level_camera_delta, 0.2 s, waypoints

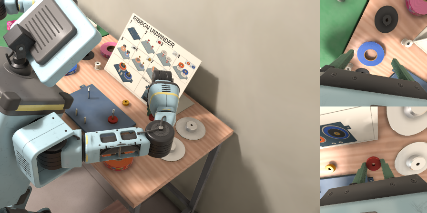R 152 1150 1136, 0 100 0, 75 0 -66, 39. L -258 1094 1482, 0 100 0, 91 0 -42, 110. Base. Camera 2054, 11 69 72, 99 -15 0

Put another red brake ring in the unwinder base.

R482463507500500500462 L500500500
